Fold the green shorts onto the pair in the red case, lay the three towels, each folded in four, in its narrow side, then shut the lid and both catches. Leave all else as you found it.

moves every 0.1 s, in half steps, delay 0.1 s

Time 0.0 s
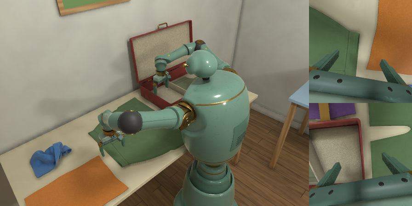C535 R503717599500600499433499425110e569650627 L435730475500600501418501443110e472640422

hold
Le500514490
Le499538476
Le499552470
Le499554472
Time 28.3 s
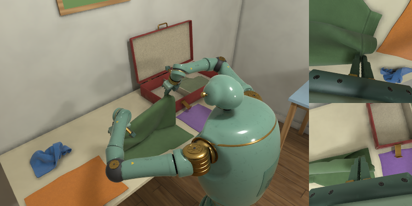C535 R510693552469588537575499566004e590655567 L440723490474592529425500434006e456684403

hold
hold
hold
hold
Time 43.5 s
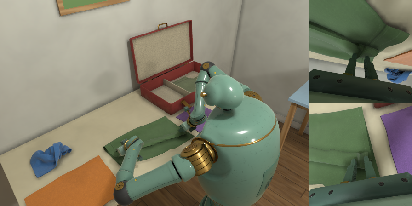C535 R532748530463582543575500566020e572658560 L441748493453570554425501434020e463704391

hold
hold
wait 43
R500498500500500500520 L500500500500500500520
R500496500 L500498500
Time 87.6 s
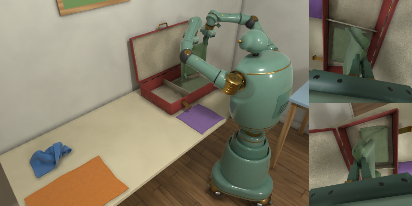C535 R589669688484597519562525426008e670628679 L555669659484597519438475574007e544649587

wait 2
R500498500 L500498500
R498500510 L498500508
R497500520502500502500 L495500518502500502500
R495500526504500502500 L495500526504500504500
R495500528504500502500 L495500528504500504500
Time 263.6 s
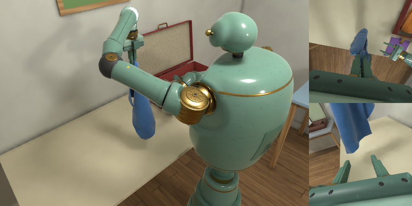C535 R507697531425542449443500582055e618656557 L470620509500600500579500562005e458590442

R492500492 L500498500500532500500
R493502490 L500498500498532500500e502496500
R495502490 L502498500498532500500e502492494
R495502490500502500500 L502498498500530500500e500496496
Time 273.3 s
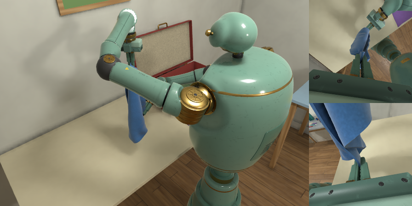C535 R475702516445548432423500563003e573655542 L468622506500600500599500484005e457590439

R519496511506500492500 L491510486500478502500
R519494511508500492500 L491510486500476500500
R519492511508500492500 L491510486500474500500
R521492511508502492500 L493510486500472500500
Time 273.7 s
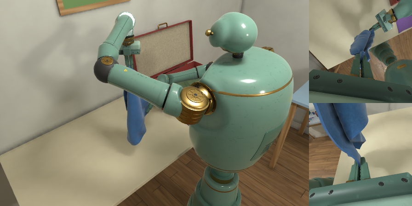C535 R479701519447555435423501564003e577652547 L466625503500600500600500502005e455590435

R521492511508502490500 L493512484500472500500
R521490513508502490500 L491514484500470500500
R521490511510500491500 L491514484500470500500
R523490511510500491500 L491516484500470500500
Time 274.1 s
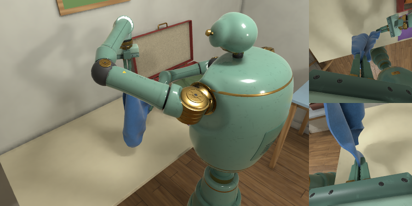C535 R484699521450563440424501565003e581648552 L464628499500600500597500524005e454591431

R523490511510502491500 L491516486500468502500
R523488511510502491500 L491518486500466500500
R523486513511502489500 L493518484500466500500
R523486511511502489500 L491520484500466500500
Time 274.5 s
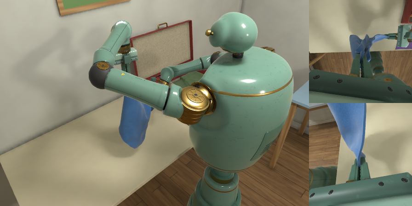C535 R489697524455571447425501566003e584642556 L462632496500600500588500548005e453591427

R523486511511502489500e505464516 L493518484500466500500
R523486511511500489500e503462514 L493520484500466500500
R521486511511502489500 L493520486500466500500
R521484511511502489500 L493522486500464500500
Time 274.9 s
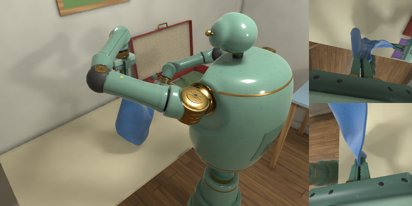C535 R494694527460579453426502567003e586635560 L460637493500600500573500569005e451592422

R524484509511502489500 L493522484500464502500
R524484509513502489500 L495522486500464502500
R521482511513502489500 L495522486500464500500
R520482509511502489500 L495524486500466500500
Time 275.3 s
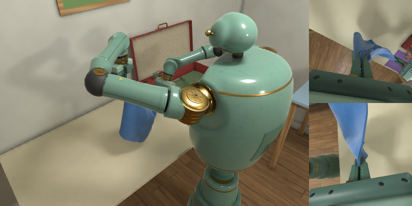C535 R499690529467587463427502568003e587626563 L459642489500600500548500588005e450594418

R520482509511502489500 L493524486500466500500
R520482507511502489500 L495524488500466500500
R520482507510502491500 L497524488500466500500
R520482507510502491500 L497524488500466500500
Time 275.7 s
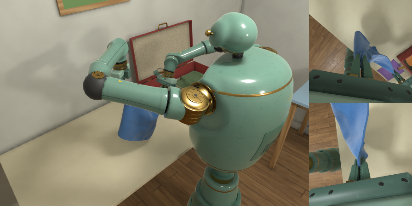C535 R503687531473591469428502570003e587621563 L457647487500600499527501596005e450595416

R520482509513502489500 L497524488500466500500
R518482507513502489500 L497524490500466500500
R516482507510502491500 L497524490500468502500
R516480505508502490500 L497524490500470502500
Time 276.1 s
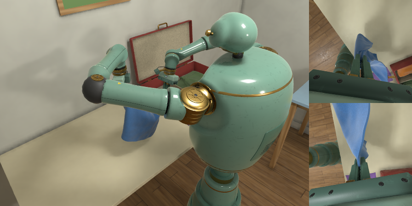C535 R507683533480595478429501571003e587614563 L456653484500600499501501600005e449596413

R516480505508502490500 L498524490502470500500
R516482505510502491500 L498524490502470500500
R514482505510502491500 L498522492500472500500
R512482505508502490500 L500522494500472500500
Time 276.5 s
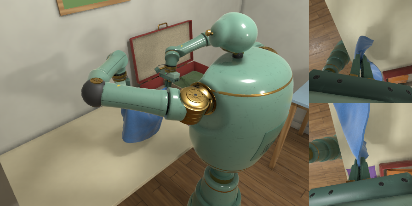C535 R510679534486598486430501572003e586608563 L456659482500600500478500598005e449598411

R512482505508502490500 L500522494500474500500
R512484503508502492500 L500520494500476500500e500498496
R510484500508500492500 L500520494500476500500
R510484500506500492500 L500520494500478500500
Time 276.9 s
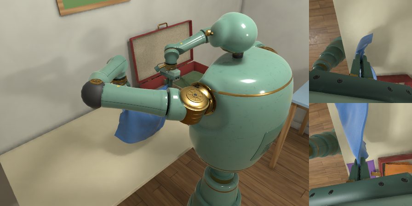C535 R513675535492599492431500573003e584603562 L456664481500600500459500591005e449599410

R510484502506502494500 L500518496500478500500
R508486500506502494500 L502516496500480500500
R506486500506502494500 L502516496500482502500
R506486500506502494500 L502516496500482502500
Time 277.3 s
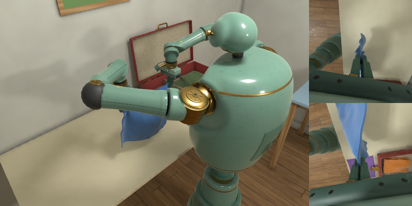C535 R515672535497600497432500573003e583599560 L456668480500600499445501584005e449600410

R506488500504502494500 L502512498500484500500
L500506498
R502498500
hold
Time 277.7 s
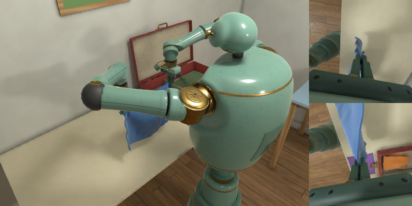C535 R516670535500600500432500574003e582597559 L456670480500600499438501579005e449601410

hold
hold
hold
hold
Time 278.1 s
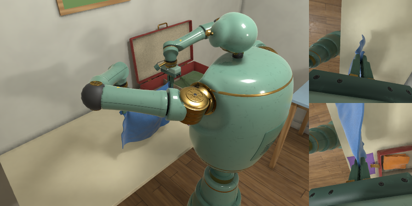C535 R516670535500600500432500574003e582597559 L456670480500600499439501579005e449601410

hold
hold
hold
hold
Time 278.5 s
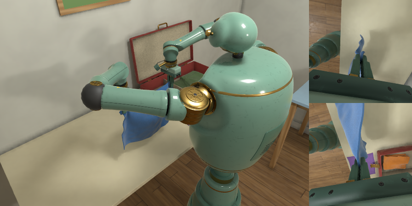C535 R516670535500600500432500574003e582597559 L456670480500600499439501579005e449601410

hold
hold
hold
hold
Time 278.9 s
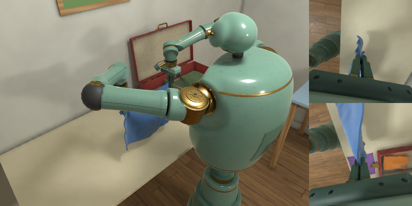C535 R516670535500600500432500574003e582597559 L456670480500600499439501579005e449601410

hold
hold
hold
hold
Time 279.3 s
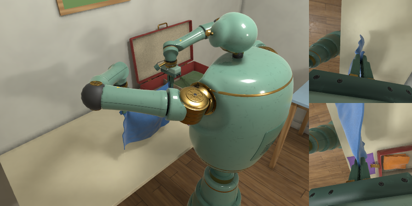C535 R516670535500600500432500574003e582597559 L456670480500600499439501579005e449601410

hold
hold
hold
hold
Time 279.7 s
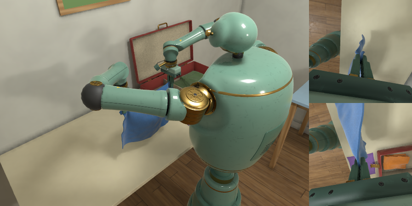C535 R516670535500600500432500574003e582597559 L456670480500600499439501579005e449601410

hold
hold
hold
hold
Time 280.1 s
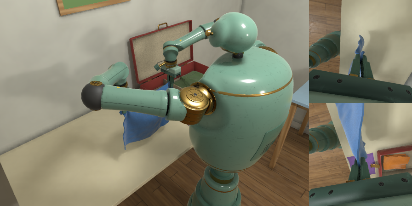C535 R516670535500600500432500574003e582597559 L456670480500600499439501579005e449601410

hold
hold
hold
hold
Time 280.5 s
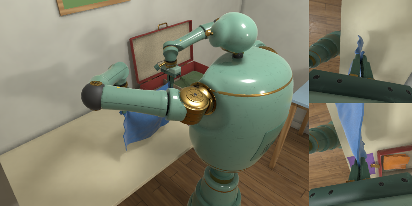C535 R516670535500600500432500574003e582597559 L456670480500600499439501579005e449601410

R500498500
hold
Re500500500 L500498500e502502500
Re502504500 Le500506498
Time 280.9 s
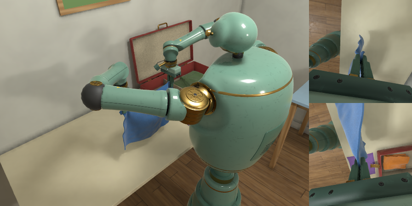C535 R516670535500600500432500574003e582597559 L456670480500600499439501579005e449601410

Re502506500 Le500510496
R500496500e502508500 Le500512496
Re504512500 L502498500500498500500e500514496
Re504512500 Le500514496
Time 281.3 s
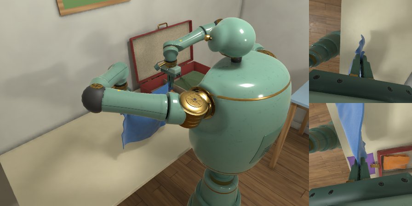C535 R516670535500600500432500574003e582598559 L456670480500600500439500579005e449603409

Re502514500 L500498500e500516496
Re502514500 Le500518498
Re504516500 Le500520498
Re504518500 L500498500e500522498
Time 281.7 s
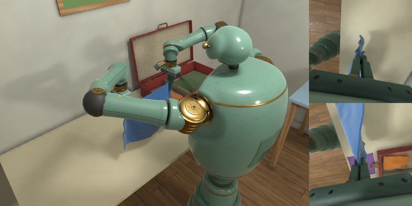C535 R516670535500600500432500574003e583601559 L456670480500600500438500579005e449607409

Re502518500 Le500522498
Re502518500 Le500520498
Re502518500 Le500520498
Re502518500 Le500522500
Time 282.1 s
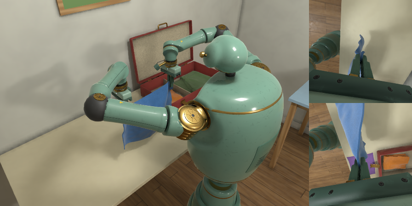C535 R516670535500600500432500574003e584605559 L456670480500600500438500579005e449611408

R500498498e502518500 Le500520500
Re502518500 Le502518500
Re502518500 Le502520500
Re502520500 Le500522500
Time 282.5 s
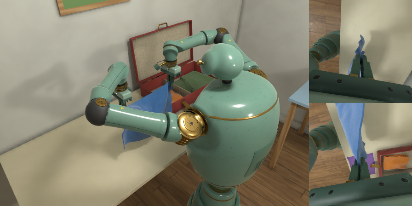C535 R516670535500600500432500573003e584609560 L456670480500600500438500579005e449616408

Re500518500 Le500522502
R500500500e500518500 Le502520502
Re500518498 Le502518502
Re500520500 Le502520502
